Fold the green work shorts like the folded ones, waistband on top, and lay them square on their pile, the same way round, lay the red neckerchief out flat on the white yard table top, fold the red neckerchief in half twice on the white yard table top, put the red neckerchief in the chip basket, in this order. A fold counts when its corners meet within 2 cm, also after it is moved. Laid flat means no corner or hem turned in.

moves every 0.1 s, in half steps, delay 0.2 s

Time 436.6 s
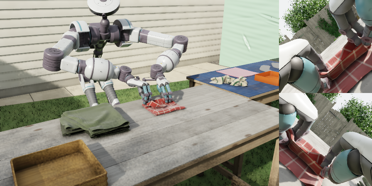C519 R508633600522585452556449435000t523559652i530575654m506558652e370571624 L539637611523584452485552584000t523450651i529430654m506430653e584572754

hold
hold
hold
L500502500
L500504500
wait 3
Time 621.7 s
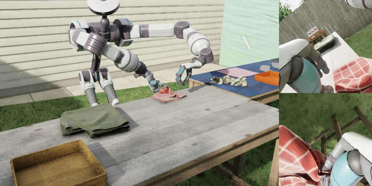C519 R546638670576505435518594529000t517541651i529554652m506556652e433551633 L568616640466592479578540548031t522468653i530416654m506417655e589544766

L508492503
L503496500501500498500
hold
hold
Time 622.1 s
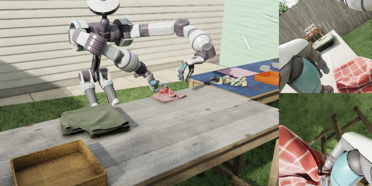C519 R546638671576505435518594529000t517541651i529554652m506556652e433551633 L572611643469593481580536549031t522468653i530416654m506417655e590541767

L494500505503500495500t500502500i500499500m500498500e500484497
L487502508507500490500t500505500i500495500m500495500
L477506511510500483500t500508500i500492500m500491500
L471508514513500478500t500510500i500489500m500489500
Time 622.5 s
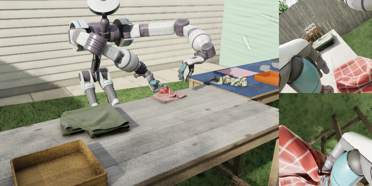C519 R546638671576505435518594529000t517541651i529554652m506556652e433551633 L572611643471594482580534549031t522468653i530416654m506416655e589539767

L468510514516500474500t500511500i500489500m500489500
L466512513517500476500t500512500i500489500m500489500e491460491
L467514511516502477500t500512500i500489500m500490500e493474490
L467516508515502479500t500508500i500493500e491474489
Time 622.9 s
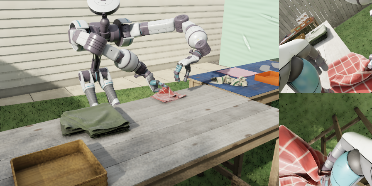C519 R546638671576505435518594529000t517541651i529554652m506556652e433551633 L567613646484598490584519552053t521478653i530405655m506405655e588531767

L465516505512500479500e491478481
L463516501511500481500e491482479
L462516498510500483500e490486476
L463518496510500485500e490490473
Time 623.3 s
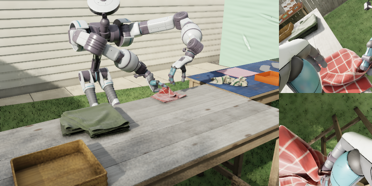C519 R546638671576505435518594529000t517541651i529554652m506556652e433551633 L561616648500600500585500552074t521489653i530395655m505395655e587526765

L466520493510500483500e489494467
L469524495510500483500e487492464
L472528498510500485500e488500465
L481528499509500487500e492508473
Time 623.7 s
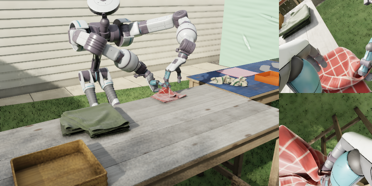C519 R546637670576505435518594529000t517541651i529554652m506556652e433551633 L555620648512599507584486552074t521490653i530395655m505395655e585524759

L486536502508500489500e495512479
L492536501504500491500e493506478
L499534504503500492500
L508530506
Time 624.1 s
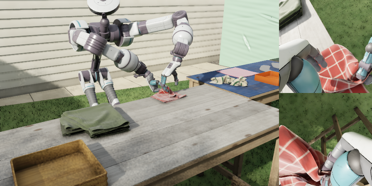C519 R545638670576505435518594529000t517541651i529554652m506556652e433551633 L551626648521597514582475551074t521490653i530395655m505395655e583525753

L521522508501500498500
L532510510
L536502511
L536500511
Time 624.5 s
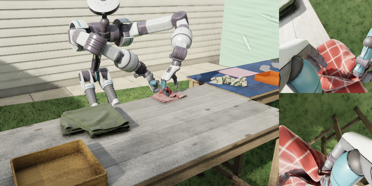C519 R545638670576505435518594529000t517541651i529554652m506556652e433551633 L552632649525596515581471550074t521490653i530395655m505395655e582526751

L537498507
L537498504
L537496504
L537494504
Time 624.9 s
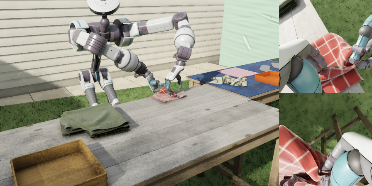C519 R546638671576505435518594529000t517541651i529554652m506556652e433551633 L559632651525596515582471550074t521490653i530395655m505395655e584528755

L538490502
L536492501499500502500
L536490501
L538490502498500503500
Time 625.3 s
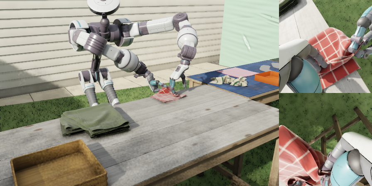C519 R546638671576505435518594529000t517541651i529554652m506556652e433551633 L567631651525596515582471550074t521490653i530395655m505395655e585529757

L537486504495500507500
L537486507494500508500
L536482508491500513500
L535478510490500517500
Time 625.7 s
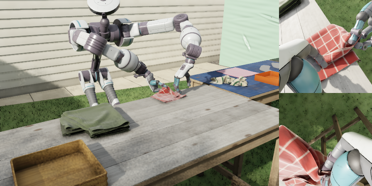C519 R545638670576505435518594529000t517541651i529554652m506556652e433551633 L574629652522597514582474551074t521490653i530395655m505395655e586531760

L531476512489500519500
L529474511489500519500
L525476510491500516500
L521476508491500513500
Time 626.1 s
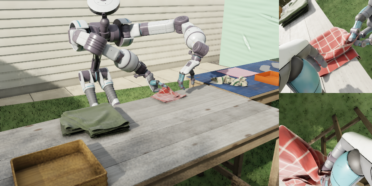C519 R546638671576505435518594529000t517541651i529554652m506556652e433551633 L580624653511599507585487552074t521490653i530395655m505395655e589535766

L515484506493500510500e506504516
L511490505495500507500
L506494502
hold
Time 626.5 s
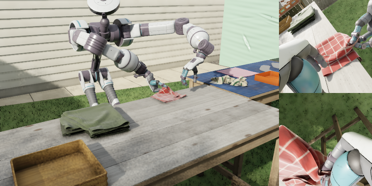C519 R546638671576505435518594529000t517541651i529554652m506556652e433551633 L584620655501600501585498552074t521490653i530395655m505395655e590538771

hold
hold
R500500500496498502500e500506500 L491500496501500498500
R500500500494498505500e502510501 L482500494502500497500
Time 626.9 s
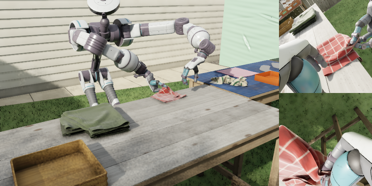C519 R546638670576505435518594529000t517541651i529554652m506556652e433551633 L585619655500600500585500552074t521490653i530395655m505395655e590538772

R498502499490500507500e503516502 L471500489503500495500
R498500499490500507500e505514503 L468500487505500493500
R498502499490500507500e505516503 L463500486505500493500
R500502500491500509500e504512501 L462502488505500493500
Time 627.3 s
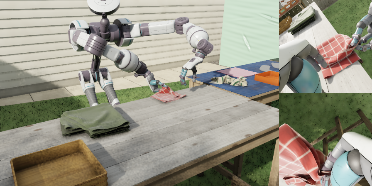C519 R545638670576505436515596524000t517541651i529554652m506556652e434553633 L581619654503600502585497552074t521490653i530395655m505395655e590537771

R500500500491500509500e505516503 L462500488506500492500
R500500500490500507500e503516502 L462500488506500492500
R500500497490500507500e503514502 L463498486504500491500
R500504500490500507500e505518503 L461502489506500492500
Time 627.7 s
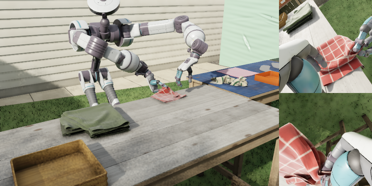C519 R545638670576505436509598518000t517541651i529554652m506557652e434556634 L574620651508600506585490552074t521490653i530395655m505395655e589534767

R500502500490500507500e503518502 L461504489507500490500
R500500500490500507500e503516502 L462502488507500490500
R498500499491500509500e503516502 L463510491506500492500
R500500500491500509500e503516502 L464512492505500493500
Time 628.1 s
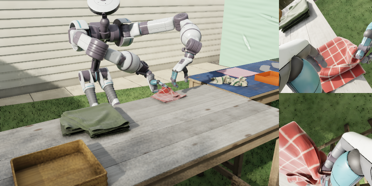C519 R545638670576505435504599511000t517541651i529554652m506557652e435559635 L567620649515598509584483551074t521490653i530395655m505395655e587529762

R500502500490500507500e503516502 L466518496505500493500
R500502500491498506500e502518504 L470520494503500492500
R500500500495500504500 L476526495503500492500
L482532497505500493500
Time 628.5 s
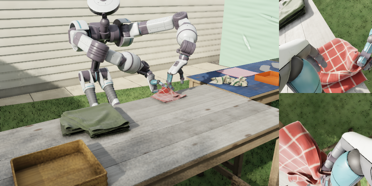C519 R545638670576505436498600505000t516541651i529554652m506557652e436562635 L560623648520597513583476551074t521490653i530395655m505395655e584527757

L490536500503500495500
L497536500502500497500
L509528504
L521520508
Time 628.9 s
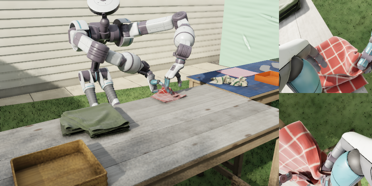C519 R545638670576505435497600504000t516541651i529554652m506557652e436564636 L557629647524596515582472550074t521490653i530395655m505395655e583526752

L531510512
L535504513
L536500511
L536500511e504496512
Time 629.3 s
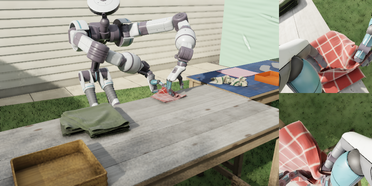C519 R545638670576505435497600504000t516541651i529554652m506557652e436564636 L561633649524596516582471550074t521490653i530395655m505395655e583529753

L536500508e503498510
L537498509
L536500511
L538500512
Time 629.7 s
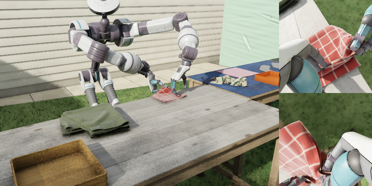C519 R545638670576505435497600504000t516541651i529554652m506557652e436564636 L569633651524596515582471550074t521490653i530395655m505395655e585529755

L536498511m500499500
L535498513
L535496513500500500500
L535494513499500502500
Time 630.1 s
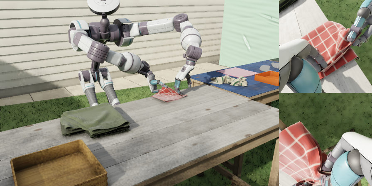C519 R545638670576505435497600504000t516541651i529554652m506557652e436563636 L576632653524596516582471550075t521490653i530395655m505394655e586531758

L535486513494500508500
L531480515491500513500
L528474515490500515500
L524470512490500515500
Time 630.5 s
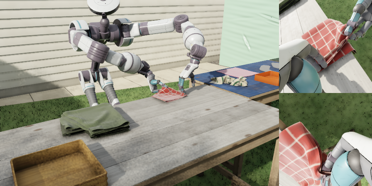C519 R545638670576505435497600504000t516541651i529554652m506557652e436563636 L583630656521597513583476551075t521490653i530395655m506394655e587532762

L519470508492500514500
L515474506494500513500
L511482505496500509500
L507488505497500505500
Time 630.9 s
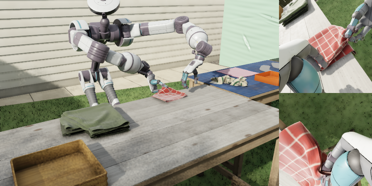C519 R545638670576505435497600504000t516541651i529554652m506557652e436563636 L587625658511599507585487552075t521490653i530395655m506394655e589535770

L502494501
hold
hold
hold
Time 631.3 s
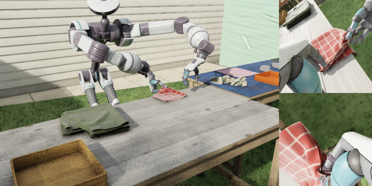C519 R545638670576505435497600504000t516541651i529554652m506557652e436563636 L588622658507600505585491552075t521490653i530395655m506394655e590536772

hold
L489500495499500502500
L475498490
L460498484498500503500
L448498480497500505500e497492490
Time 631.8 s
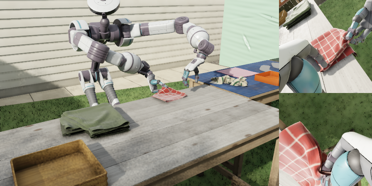C519 R545638670576505435497600504000t516541651i529554652m506557652e436563636 L587622658507600505585491552075t521490653i530395655m506394655e590536772

L445500478498498506500e496496488
L443498477498498506500e496496488
L445502481497500505500
L443496480495500507500
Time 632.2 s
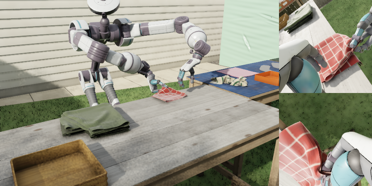C519 R545638670576505435497600504000t516541651i529554652m506557652e436563636 L577622654504600503585495552075t521490653i530395655m506394655e590535770

L444502482497500505500
L442502481497500505500
L442506481
L443512484
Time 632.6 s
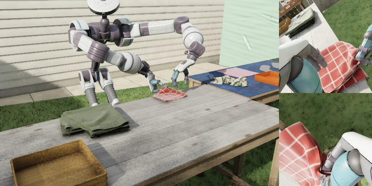C519 R545638670576505435497600504000t516541651i529554652m506557652e436564636 L566622650501600501585499553075t521490653i530395655m506394655e589536768

L444516485
L446522486
L455532488499500502500e496506478
L465544490e495510477
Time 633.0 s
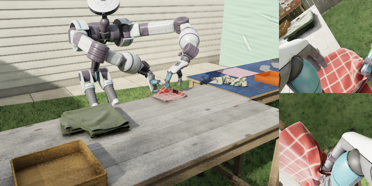C519 R545638670576505435497600504000t516541651i529554652m506557653e436563636 L555624647500600500585500553075t521490653i530395655m506394655e588536764

L479548495
L490546497
L498536499
L500526500
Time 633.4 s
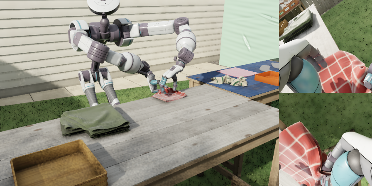C519 R545638670576505435497600504000t516541651i529554652m506557653e436564636 L547632645499600500585500553075t521490653i530395655m506394655e587538759

L500514500
hold
hold
hold
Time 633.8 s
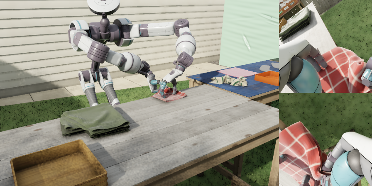C519 R545638670576505435497600504000t516541651i529554652m506557653e436563636 L547638645499600500585501553075t521490653i530395655m506394655e587541758

hold
hold
hold
L500502500
L500504500
hold
L500504500
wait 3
R500500500t507521493i499491496m501498498
R500498500499500502500t506506498i501513503m500513501
Rt505488501i502531504m500524502 Lm501500500
R500498500t506482502i501536502m500529503 Lt500499499
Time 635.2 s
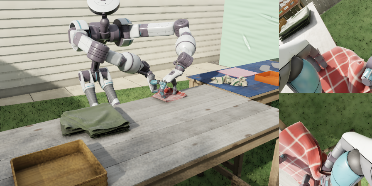C519 R545638670576505435497600504000t516541651i528554652m506557653e436564636 L547638644499600500585501553075t521490653i530395655m506394655e587541758

R499498502t502479503i502530499m500519501
Rt500489501i501516498m500515500
R499496502t500497500i501505499 Lt500499500
Ri500501500
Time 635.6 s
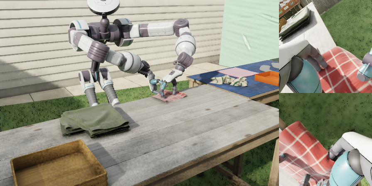C519 R545638670576505435496600503040t521526653i529588655m506585655e436563636 L547638644499600500585501553075t521490653i530395655m506394655e587541758

R495500507 Lm500501500
R490502510 Lt500499501
R487502515 Lm499501500
R487502515 Lm499500500
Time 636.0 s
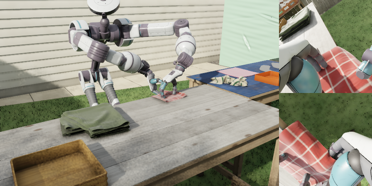C519 R544637671576505435496600503050t521523653i530594654m506593654e436563636 L547638644499600500585501553075t521490653i530395655m506394654e587541758

R484504518501500498500
R481506521504500498500
R478506524505500496500
R479506522505500496500
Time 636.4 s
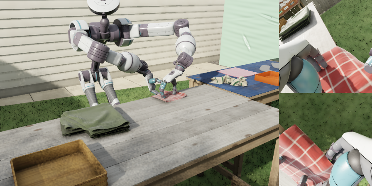C519 R542638674576505435496600503050t521523653i530594654m506593654e436564636 L547638644499600500585501553075t521490653i530395655m505394654e587541758

R478506524505500496500
R479504522506502495500
R479504519513502489500
R482502514516502484500
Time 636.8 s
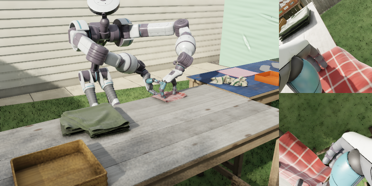C519 R537639679576506436499600507050t521523653i530594654m506593654e434567635 L547638644500600500585500553075t521490654i530395655m505394654e587541758

R489500505514500488500
R496500502 Lm501500500
hold
Lt500499499
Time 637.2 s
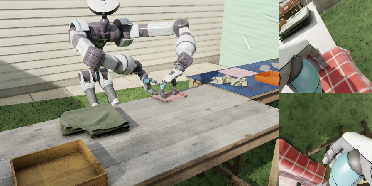C519 R534639682576505435507598516050t521523653i530594654m506593654e429572634 L547638644500600500585500553075t521490654i530395655m505394654e587541758

hold
hold
L500504500
hold
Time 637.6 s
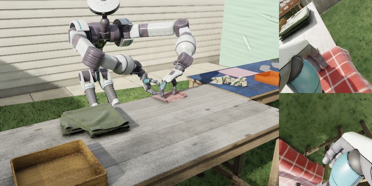C519 R534639682576505436507598517050t521523653i530594654m506593654e429572633 L547638644499600500585501553074t521489653i530395655m506394654e587541758

Lt501500500
Lt501500501m499500500
hold
hold
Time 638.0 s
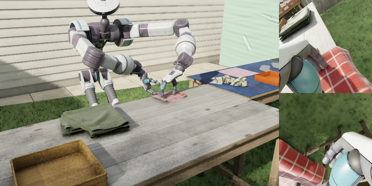C519 R534639682576505436507598516050t521523653i530594654m506593654e429572633 L547638644499600500585501553075t521490653i530395655m506394654e587541758

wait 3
L500504500500500500500
L501504498
L501504498501500498500
L502506497m501499500
L505504493501502498500
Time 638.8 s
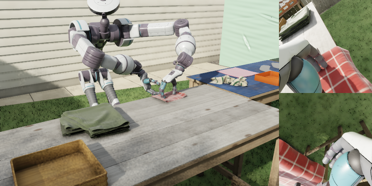C519 R534639682576505436507598516050t521523653i530594654m506593654e429572633 L547638644500600500585500553075t522490653i530395655m505394654e587541758

L508504489500502500500t499500500
L509504484500502500500
L509504484
L508504486501502498500m499500501
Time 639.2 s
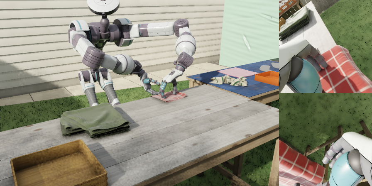C519 R534639682576505436507598516050t521523653i530594654m506593654e429572633 L547638643500600500586500552075t522490654i530395654m506394654e586541756

L509504487
L509506487500502500500
L509506487
L509504484501502498500i500499500
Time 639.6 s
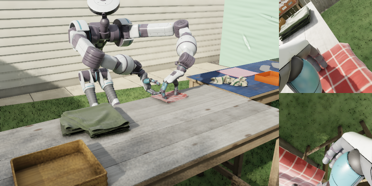C519 R534639682576505436507598516050t521523653i530594654m506593654e429572633 L549638640500600500586500551075t521490653i530394654m506394655e586542754

L509504484
L509506484501502498500i500500501m499500500
L509506487i500501500
L509504487i500501500
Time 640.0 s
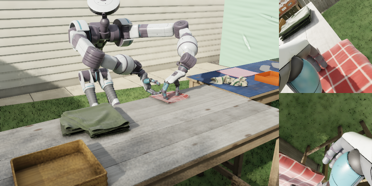C519 R534639682576505436507598516050t521523653i530594654m506593654e429572633 L550638638500600500587500549075t521490653i530394654m506394655e585543751

L510504485501502498500
L509506484m500499500
L508506486
L508504486
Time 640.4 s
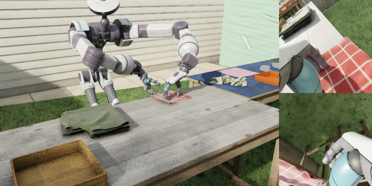C519 R534639682576505436507598516050t521523653i530594654m506593654e429572633 L552638635500600500587500549075t521490653i530394655m505395655e584544749

L508504486501502498500
L508504489
L506504492
hold
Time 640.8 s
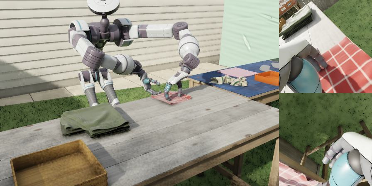C519 R534639682576505436507598516050t521523653i530594654m506593654e429572633 L553638632500600500588500548075t521490653i530394655m506394654e583545746

hold
L501506498500500500500
hold
hold
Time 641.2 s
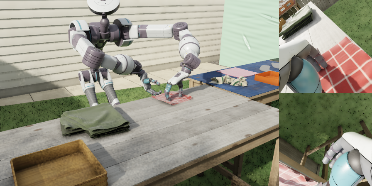C519 R534639682576505436507598516050t521523653i530594654m506593654e429572633 L554638631500600500588500547075t521490653i530394655m506394654e582545745

hold
R495500497511500491500t500496500i500503500m500503500 L502504497501500498500
R490500493523502482500t500493500i500507500m500507500 L505506493
R487502491529502476500t500490500i500510500m500510500 L505506489
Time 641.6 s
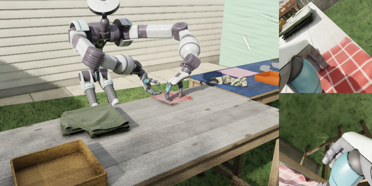C519 R534639682576505436507598517050t521523653i530594654m506593654e429572633 L554638631500600500588500547075t521490653i530394655m506394654e582546745

R487502491529500476500t500490500i500509500m500510500 L504504488
R489502492527500475500m500506500e426532484 L503500492
R489500492527500475500 L504492498
R487500494529500476500t500499500 L505476503501498498500
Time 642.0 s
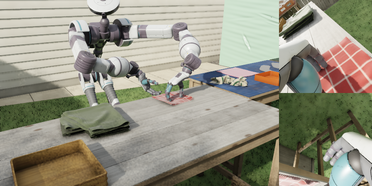C519 R531639680576506435523591535071t521512653i530604654m506604655e416578630 L555638629500600500588500547075t521490653i530394655m506394654e582546744

R487500491529500476500 L507458507500496500500
R487500491529502474500 L517448517498494503500
R486500492529500474500 L528448530495492507500m500501500
R487502494527500475500 L540462543495490511500
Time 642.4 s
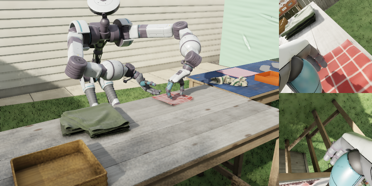C519 R529639678576506436537577551075t521510653i530605654m506606655e402585628 L556632630500600500587500548075t521490653i530395655m506394655e582544745

R490500493527500475500 L546476552494488513500
R489502495529500476500 L550488557493486510500
R487500494529500476500e428552522 L550488557493486510500
R486500492527500475500e429554528 L548486556493486510500
